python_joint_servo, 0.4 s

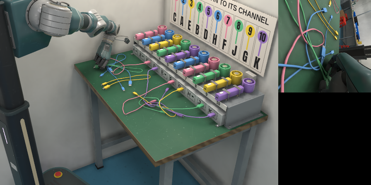R joints 68 -21 -146 11 -33 101 -26, 484 88 -1, -28 36 -89, -71 -70 -7, 16, tips 17 25 106, 17 69 107, 6 43 74, -10 40 66, -22 39 60. Torso joints 759. Base. Camera -606 -1108 892, 64 54 -55, 64 -76 0
arm.servo_j([1.186, -0.363, -2.542, 0.186, -0.582, 1.770, -0.462])
arm.gripper.move(0.016)
arm.move_thumb(0.017, 0.025, 0.106)
arm.move_index(0.017, 0.069, 0.107)
arm.move_middle(0.006, 0.043, 0.074)
arm.move_ring(-0.010, 0.040, 0.066)
arm.move_little(-0.022, 0.039, 0.060)
torso.move(0.759)
base.move(0.000, 0.000, 0.000)

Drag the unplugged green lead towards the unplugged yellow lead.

arm.servo_j([1.171, -0.367, -2.545, 0.163, -0.585, 1.771, -0.471])
arm.gripper.move(0.009)
arm.move_thumb(0.017, 0.030, 0.106)
arm.move_index(0.017, 0.064, 0.108)
arm.move_middle(0.006, 0.044, 0.075)
arm.move_ring(-0.010, 0.041, 0.066)
arm.move_little(-0.021, 0.040, 0.059)
